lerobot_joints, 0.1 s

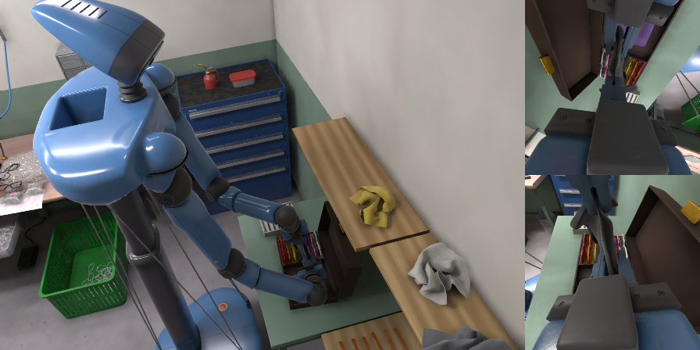R joints 21 13 54 69 -91 -131, 490 -152 176, 20 92 -33, 96 -11 27, 22. L joints -50 25 76 -22 -100 -48, 470 -124 261, 29 22 -93, -96 11 -27, 3. Torso joints 841. Base. Camera 201 -1064 1463, 12 75 -66, 97 -24 -9
{"right_j1.pos": 21.2, "right_j2.pos": 12.6, "right_j3.pos": 54.4, "right_j4.pos": 68.8, "right_j5.pos": -90.6, "right_j6.pos": -131.2, "right_grip.pos": 24, "left_j1.pos": -50.1, "left_j2.pos": 25.4, "left_j3.pos": 75.9, "left_j4.pos": -21.6, "left_j5.pos": -99.8, "left_j6.pos": -48.4, "left_grip.pos": 3, "t1.pos": 840.6, "forward.pos": 0.0, "left.pos": 0.0, "turn_left.pos": 0.0}

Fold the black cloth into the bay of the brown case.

{"right_j1.pos": 20.2, "right_j2.pos": 14.5, "right_j3.pos": 47.7, "right_j4.pos": 72.9, "right_j5.pos": -91.9, "right_j6.pos": -135.1, "right_grip.pos": 24, "left_j1.pos": -51.6, "left_j2.pos": 26.6, "left_j3.pos": 73.4, "left_j4.pos": -25.3, "left_j5.pos": -102.8, "left_j6.pos": -47.7, "left_grip.pos": 0, "t1.pos": 840.6, "forward.pos": 0.0, "left.pos": 0.1, "turn_left.pos": 0.0}
